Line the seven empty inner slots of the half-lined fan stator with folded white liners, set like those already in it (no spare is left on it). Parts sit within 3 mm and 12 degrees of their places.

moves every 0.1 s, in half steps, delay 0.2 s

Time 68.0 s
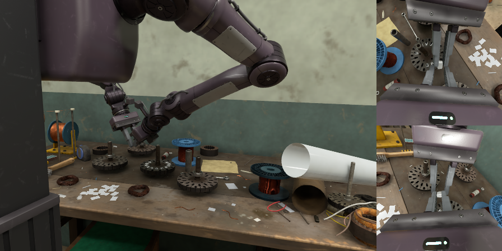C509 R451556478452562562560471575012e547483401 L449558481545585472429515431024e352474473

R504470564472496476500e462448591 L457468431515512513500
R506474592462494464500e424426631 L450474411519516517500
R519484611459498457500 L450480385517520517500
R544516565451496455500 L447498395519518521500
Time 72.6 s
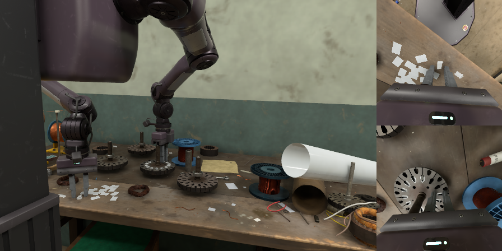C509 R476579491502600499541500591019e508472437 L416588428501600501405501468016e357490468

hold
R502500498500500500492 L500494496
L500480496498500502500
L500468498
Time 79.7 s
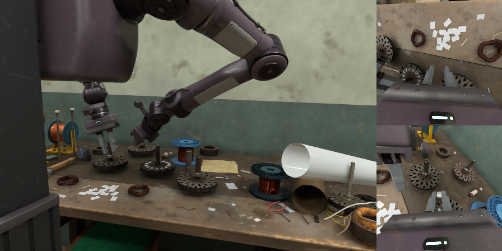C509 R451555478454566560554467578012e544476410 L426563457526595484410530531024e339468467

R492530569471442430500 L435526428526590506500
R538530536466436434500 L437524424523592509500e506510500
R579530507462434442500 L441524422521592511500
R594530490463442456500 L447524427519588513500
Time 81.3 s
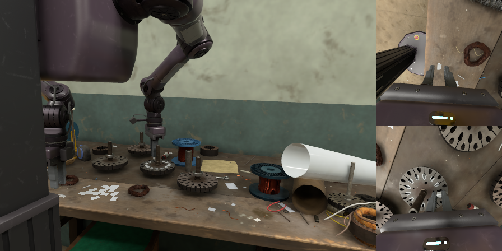C509 R466573491500600500455500589012e503464440 L400579426500600500515500599024e342477466

R500514496 L524528494500498500500
R502508498500500500500 L524530494
R502504498 L516528497
R500502498 L506524498
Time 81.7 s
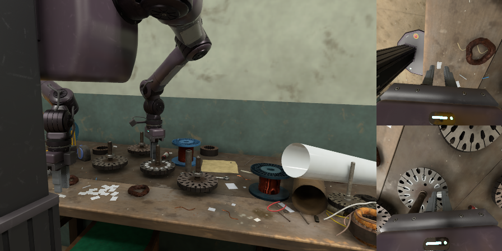C509 R466576491500600500455500589012e502466440 L404584426500600500515500599024e348482468

hold
R500500496 L502502498
hold
hold
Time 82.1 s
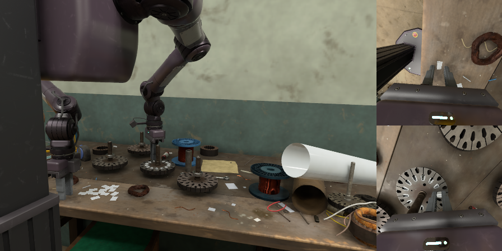C509 R466576491500600500455500589012e501466440 L405588426500600500515500599024e349484468

R502504498
R500512498
R500510498
R502504496
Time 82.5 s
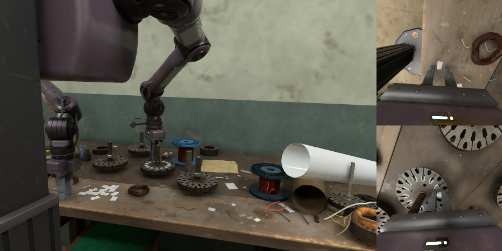C509 R466578491500600500455500589012e501467439 L405588426500600500514500599024e349484468

hold
R502500496
R502500498500500500510 L502500498500500500486
R502500498500500500506
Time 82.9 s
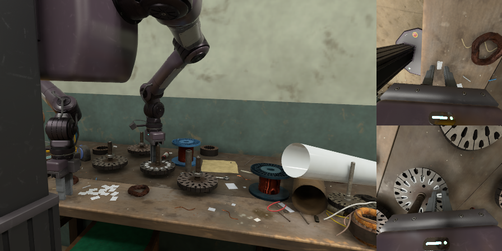C509 R466579491500600500455500589012e501467439 L405588426500600500514500599024e349484468

hold
hold
hold
hold
R502500496500500500492 L500498498
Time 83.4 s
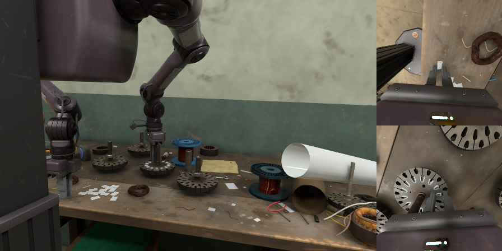C509 R466579491500600500455500589018e500467439 L405588426500600500514500599012e350484468

L500486498
R502500496 L500472498e501484508
L502464498e501484508
L502468498
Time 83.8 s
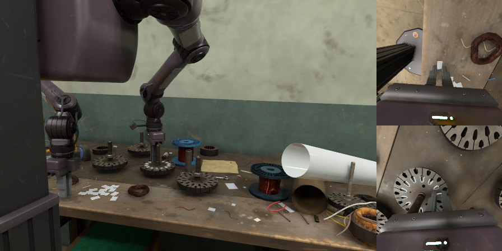C509 R466579491500600500455500589012e500467439 L405585426500600500514500599012e349482468

L500480498
L500492498
hold
hold
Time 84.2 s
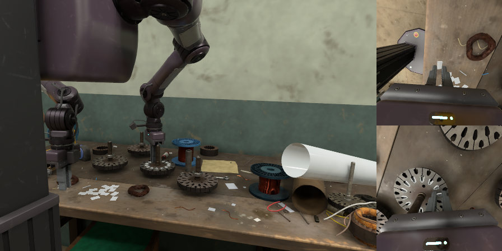C509 R466579491500600500455500589012e500467439 L405581426500600500514500599012e349481469

hold
hold
R502500496500500500506
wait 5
R498490500500500500503 L504494502500494500500
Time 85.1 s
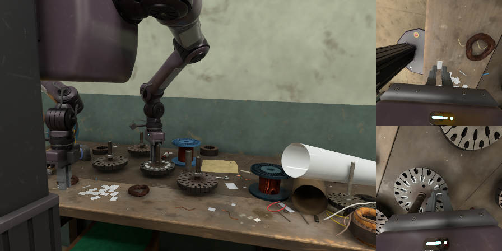C509 R466579491500600500455500589018e501467439 L405581426500600500514500599012e349481469

R496472502 L511484509500484498500
R476458502509512507500 L522476525496466494500
R442450500523534521500 L535474544491444491500
R419446493532550534500 L548472557487426489500
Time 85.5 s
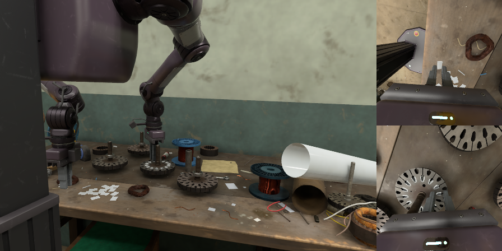C509 R464575492499600501456499590021e503464439 L407578427501600499506501600012e347479469

R413444488537560546500 L554470565483416487500
R438444472536564556500 L555470569479412489500
R479444449532562564500 L555470569475412492500e492482501
R518446433526558568500 L557470568473414492500e500484504
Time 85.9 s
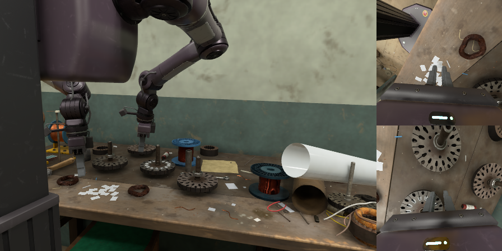C509 R447563490478593529497470595021e524467431 L417572441513599492451513586012e341474467

R545452423520550567500 L556470566472414494500e504490506
R546468437515536553500 L555470569468414498500
R524490468510520533500 L553470569464416498500
R504504494505508518500 L551472571462416500500
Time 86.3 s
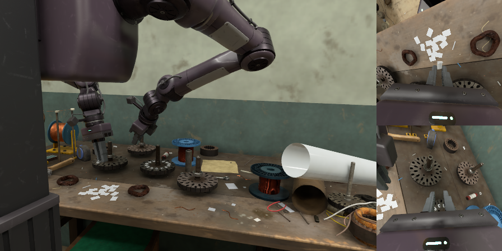C509 R453553476456569558551467579021e549475403 L429566457526595484411530534012e342472468

L551474571460418503500
R498502500502500502500 L552472567458422503500
L550474559458428505500
L543486541466444504500
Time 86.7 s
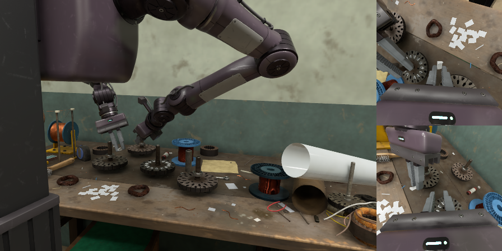C509 R454552475452561563560471574021e550478400 L440560472538589476411529466012e347474471

L531504520480468503500
L518512505492486501500
L508506499498494500500
hold
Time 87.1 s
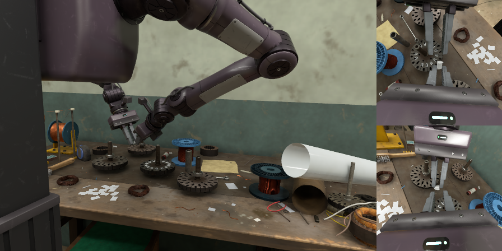C509 R454552474452561563560470574021e551478399 L449558480545585472428516432012e352477472

hold
hold
R494506504500500498500
R487512511
